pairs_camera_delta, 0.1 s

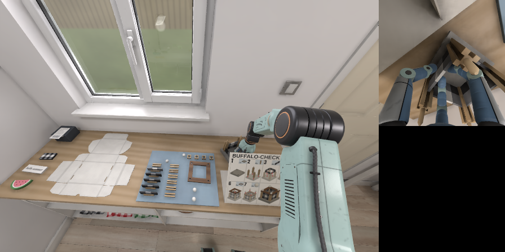R 347 195 831, -1 72 70, -40 -64 65, 23, tips 0 -20 147, 17 10 146, -17 10 147. Base. Camera 790, 0 -73 -69

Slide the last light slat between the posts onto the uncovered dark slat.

position x=+0 y=-12 z=-12 grip=+1 thumb thumb_x=+0 thumb_y=+0 thumb_z=+0 index index_x=+0 index_y=+0 index_z=-1 middle middle_x=+0 middle_y=+0 middle_z=+0 | base forward=+0 left=+0 turn_left=+0.0
